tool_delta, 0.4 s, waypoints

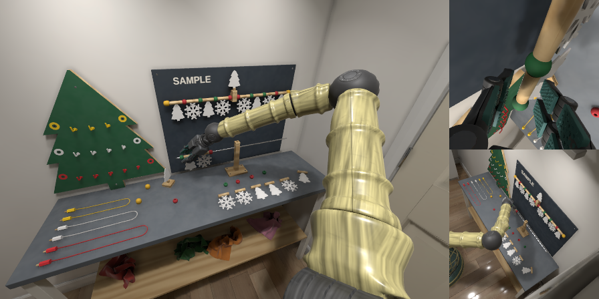R -193 479 742, -66 70 29, 26 57 -78, 40. Base. Head -41 31. Camera 653, 0 51 86, 100 0 0

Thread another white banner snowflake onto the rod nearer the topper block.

R490528455486509504487 B500500500 E500500
